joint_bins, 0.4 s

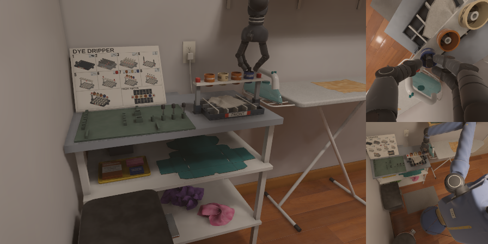R joints 67 136 -108 103 -53 -1 113, -70 -952 198, -9 -14 -99, 58 -82 6, 21, tips 0 -22 177, 15 22 178, -15 22 178. Torso joints 925. Base. Camera 619 -34 402, -34 -86 -39, -93 37 0

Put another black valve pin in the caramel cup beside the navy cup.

126 129 131 129 127 129 128 33 128 128 128 128 126 128 128 125 128 128 128 128 128
